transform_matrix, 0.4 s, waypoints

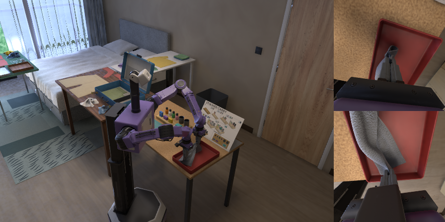R 410 61 909, 0 0 -100, 89 -46 0, 4. L 475 222 931, -1 0 -100, 89 -46 -1, 6. Base. Camera 714 -1452 2207, -25 82 -51, 96 29 1
right matrix: 0.457 0.889 -0.001 0.410 0.889 -0.457 0.002 0.061 0.001 -0.002 -1.000 0.909; gripper: 0.004
left matrix: 0.458 0.889 -0.006 0.475 0.889 -0.458 0.001 0.222 -0.002 -0.005 -1.000 0.931; gripper: 0.006
base: 0.000 0.000 0.000

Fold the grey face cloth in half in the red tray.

right matrix: 0.453 0.892 0.005 0.424 0.892 -0.453 0.003 0.054 0.005 0.003 -1.000 0.901; gripper: 0.001
left matrix: 0.469 0.883 0.002 0.505 0.883 -0.469 -0.002 0.217 0.000 0.003 -1.000 0.925; gripper: 0.005
base: 0.000 0.000 -0.001
